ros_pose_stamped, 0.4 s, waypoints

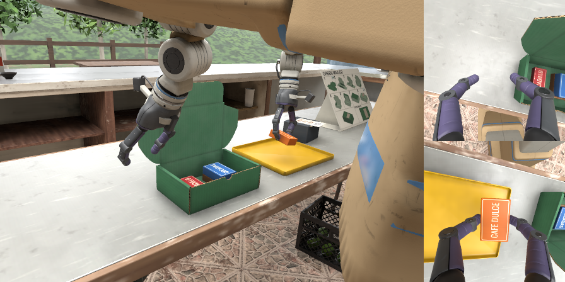R 409 -441 901, -11 24 -97, 16 96 22, 44, tips 0 -30 146, 0 31 146. L 511 52 955, 53 -3 -85, -1 -100 3, 58, tips 0 37 146, 0 -37 147. Base. Camera 62 430 1183, 55 -77 -32, -80 -60 4
right_pose: {position: {x: 0.4094, y: -0.4407, z: 0.9011}, orientation: {x: -0.073, y: -0.989, z: -0.114, w: 0.063}}
right_gripper: {position: 0.0441}
right_thumb: {thumb_x: 0.0000, thumb_y: -0.0297, thumb_z: 0.1458}
right_index: {index_x: 0.0000, index_y: 0.0310, index_z: 0.1464}
left_pose: {position: {x: 0.5113, y: 0.0519, z: 0.9546}, orientation: {x: 0.962, y: 0.000, z: 0.273, w: 0.017}}
left_gripper: {position: 0.0576}
left_thumb: {thumb_x: 0.0000, thumb_y: 0.0374, thumb_z: 0.1459}
left_index: {index_x: 0.0000, index_y: -0.0368, index_z: 0.1465}
base: {forward: 0.0000, left: 0.0000, turn_left: 0.000}

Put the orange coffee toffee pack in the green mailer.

right_pose: {position: {x: 0.4203, y: -0.3844, z: 0.9095}, orientation: {x: 0.205, y: -0.973, z: -0.095, w: 0.051}}
right_gripper: {position: 0.0292}
right_thumb: {thumb_x: 0.0000, thumb_y: -0.0132, thumb_z: 0.1418}
right_index: {index_x: 0.0000, index_y: 0.0070, index_z: 0.1395}
left_pose: {position: {x: 0.5113, y: 0.0518, z: 0.9546}, orientation: {x: 0.962, y: 0.000, z: 0.274, w: 0.018}}
left_gripper: {position: 0.0577}
left_index: {index_x: 0.0000, index_y: -0.0374, index_z: 0.1461}
base: {forward: 0.0001, left: -0.0001, turn_left: 0.000}
